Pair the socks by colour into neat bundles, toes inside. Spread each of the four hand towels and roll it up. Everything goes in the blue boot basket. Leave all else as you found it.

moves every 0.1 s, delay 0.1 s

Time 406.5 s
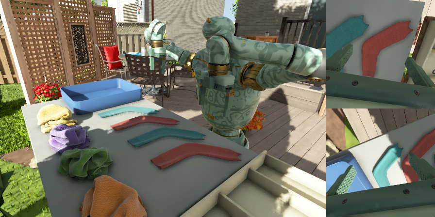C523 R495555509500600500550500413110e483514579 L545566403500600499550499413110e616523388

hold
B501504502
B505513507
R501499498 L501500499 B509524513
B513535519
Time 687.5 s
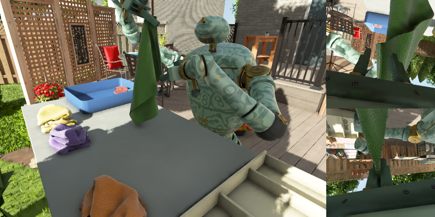C523 R497495441573556461540512591003e471515513 L502547443451537579415500447040e583571381

L493503514500499500500
hold
hold
L501499500
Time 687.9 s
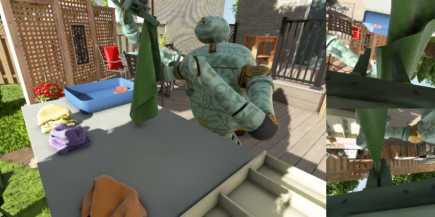C523 R497495441573556461540512591003e471515513 L499549448450537578416500446040e581571382

hold
hold
hold
hold
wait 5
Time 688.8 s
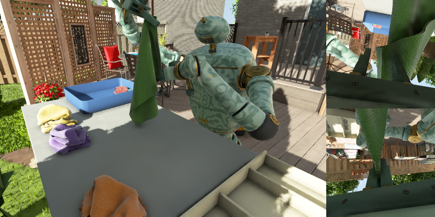C523 R497495442573556461540512591003e471515513 L499549448450537578416500446040e581571382

hold
hold
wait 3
L501499501500500500489
hold
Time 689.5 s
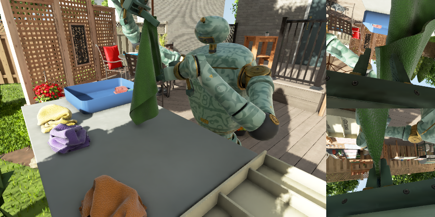C523 R497495442573556461540512591003e471515513 L499549448450537578416500446040e581571382

hold
hold
L500500500500500500489
hold
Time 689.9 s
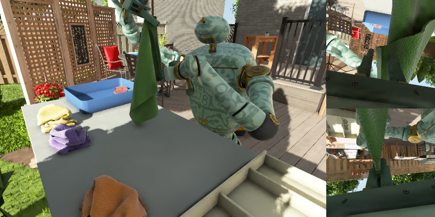C523 R497495442573556461540512591003e471515513 L499549448450537578416500446019e581571382

hold
L501499501500500500491
hold
hold
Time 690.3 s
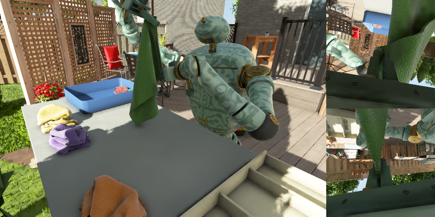C523 R497495442573556461540512591003e471515513 L499549448450537578416500446008e581571382

hold
L501499500500500500495
hold
hold
hold
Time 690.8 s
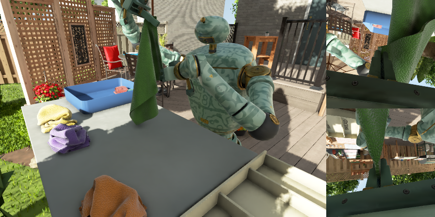C523 R497495442573556461540512591003e471515513 L499549448450537578416500446003e581571382

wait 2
R493500500499506502500 L499492490496495500500
R484500500499512504500 L497485479492491499500
R481500502498515505500 L497483475491490499500
R481500502498515505500 L497483476492490499500
